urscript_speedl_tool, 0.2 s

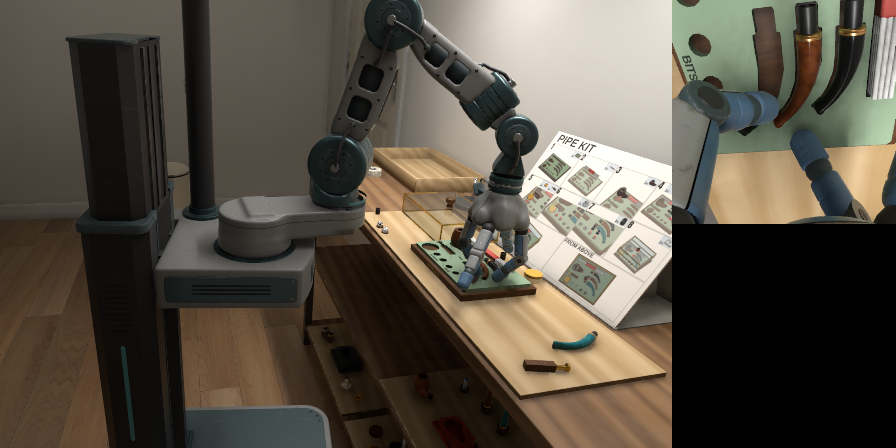R 317 425 869, -4 100 -5, 81 0 -59, 20, tips 0 -18 158, 123 0 139, 0 20 157, -123 0 139. Base. Camera 474, 2 37 93, 100 -6 0

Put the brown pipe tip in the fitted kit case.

speedl(in_tool([-0.005, -0.005, -0.034, 0.00, 0.00, 0.00]), a=5)
rq_move(221)
set_thumb([0.000, 0.000, 0.000])
set_index([0.000, 0.000, 0.000])
set_middle([0.000, -0.007, 0.001])
set_ring([0.000, 0.000, 0.000])
set_base([0.000, 0.000, 0.00])
